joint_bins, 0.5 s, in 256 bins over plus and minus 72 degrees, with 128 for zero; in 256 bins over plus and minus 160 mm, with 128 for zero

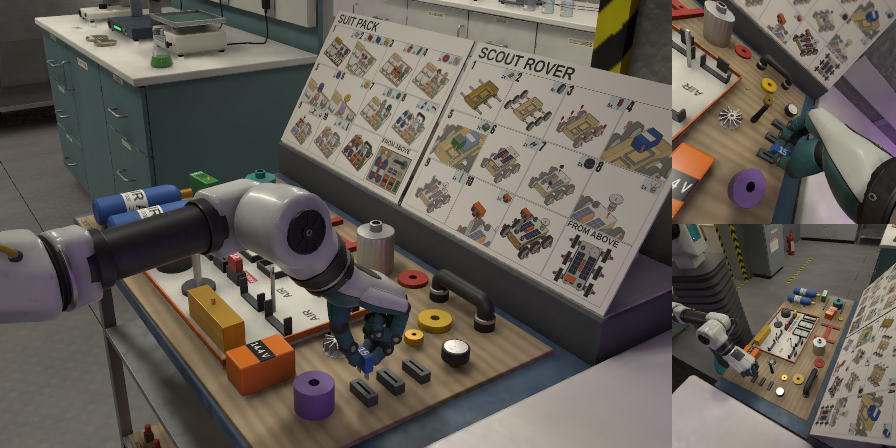R joints 10 49 74 41 -53 11, 461 -605 54, 0 0 -100, 93 -36 0, 6, tips 15 36 124, 24 58 125, 5 57 125, -10 40 57, -21 40 52. Torso joints 445. Base. Camera -118 -991 535, 73 54 -42, 59 -81 0

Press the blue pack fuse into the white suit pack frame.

128 130 154 121 108 146 0 128 128 128 128 128 128 128 128 128 128 129 127 128 129 127 128 128 128 128
